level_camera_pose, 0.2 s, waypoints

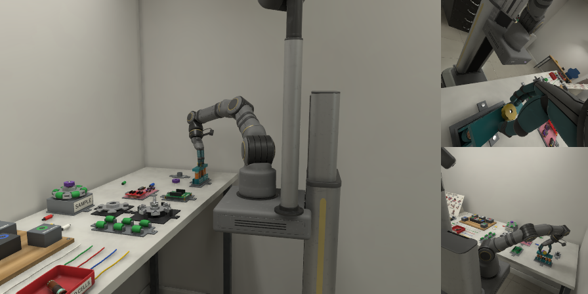R -92 340 1629, 0 100 0, 13 0 -99, 43, tips 13 12 105, 20 68 105, 6 67 105. Base. Camera 436, 0 16 99, 100 0 0
R477585657500600500513500401043t500500500i500500500m500500500 B500500500

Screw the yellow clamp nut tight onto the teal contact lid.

R477585657500600500512500401034t500505500i500495500m500495500
